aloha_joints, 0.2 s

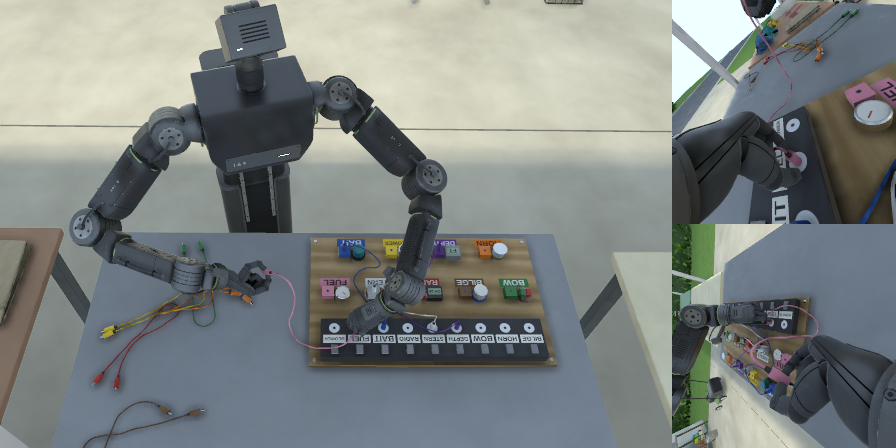R joints 21 52 -38 120 98 -56 83, 375 -58 216, -40 91 -3, 55 22 -80, 3, tips 15 28 90, 15 48 91, 5 38 53, -9 36 47, -18 35 42. L joints 56 39 -73 75 102 -62 -65, 510 144 64, -9 0 -100, -3 100 0, 15, tips 13 -20 105, 13 -59 105, 6 -36 62, -8 -34 53, -18 -33 48. Torso joints 812. Base. Camera 1162 -169 1436, -57 21 -79, 31 95 3
[0.969, 0.679, -1.281, 1.310, 1.783, -1.081, -1.126, 0.19, 0.013, -0.020, 0.105, 0.013, -0.059, 0.105, 0.006, -0.036, 0.062, -0.008, -0.034, 0.053, -0.018, -0.033, 0.048, 0.363, 0.904, -0.661, 2.096, 1.709, -0.980, 1.446, 0.03, 0.015, 0.028, 0.090, 0.015, 0.048, 0.091, 0.005, 0.038, 0.053, -0.009, 0.036, 0.047, -0.018, 0.035, 0.042, 0.812, 0.000, 0.000, 0.000]

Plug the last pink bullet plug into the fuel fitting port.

[0.987, 0.696, -1.277, 1.350, 1.781, -1.095, -1.092, 0.19, 0.012, -0.020, 0.105, 0.013, -0.058, 0.106, 0.005, -0.037, 0.061, -0.008, -0.034, 0.054, -0.018, -0.033, 0.048, 0.362, 0.904, -0.660, 2.096, 1.709, -0.979, 1.445, 0.00, 0.015, 0.034, 0.087, 0.017, 0.042, 0.089, 0.005, 0.038, 0.053, -0.009, 0.036, 0.047, -0.018, 0.035, 0.042, 0.812, 0.000, 0.000, 0.000]
